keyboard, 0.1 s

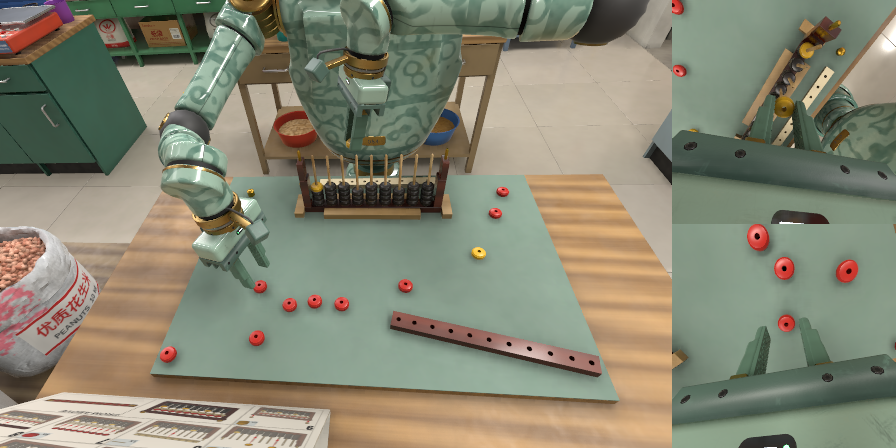R -176 494 366, 16 99 -6, -41 1 -91, 36. L 3 372 560, -17 98 -5, -27 0 96, 22. Base. Camera 563, -6 73 69, 100 8 0

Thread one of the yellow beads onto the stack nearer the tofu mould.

L> d2 f6 x22
